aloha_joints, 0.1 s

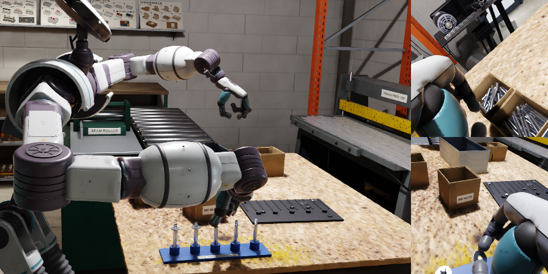R joints 69 77 -52 103 125 -77 -42, 537 -375 92, -37 19 -91, 39 92 4, 7, tips 24 37 133, 27 73 136, 9 55 82. L joints 128 84 -98 122 73 -68 41, 616 423 222, 0 0 -100, -100 0 0, 8, tips 24 -38 133, 26 -79 136, 9 -54 93. Torso joints 498. Base. Camera 482 -1726 615, 1 98 -21, 100 0 4
[2.232, 1.472, -1.710, 2.127, 1.272, -1.185, 0.717, 0.07, 0.024, -0.038, 0.133, 0.026, -0.079, 0.136, 0.009, -0.054, 0.093, 1.201, 1.336, -0.902, 1.790, 2.177, -1.340, -0.735, 0.06, 0.024, 0.037, 0.133, 0.027, 0.073, 0.136, 0.009, 0.055, 0.082, 0.498, 0.000, 0.000, 0.000]

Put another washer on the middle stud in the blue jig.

[2.232, 1.472, -1.710, 2.128, 1.273, -1.185, 0.717, 0.06, 0.024, -0.038, 0.133, 0.026, -0.079, 0.136, 0.009, -0.054, 0.092, 1.198, 1.341, -0.901, 1.796, 2.179, -1.337, -0.735, 0.00, 0.025, 0.041, 0.132, 0.028, 0.070, 0.134, 0.009, 0.055, 0.082, 0.498, 0.000, 0.000, 0.000]
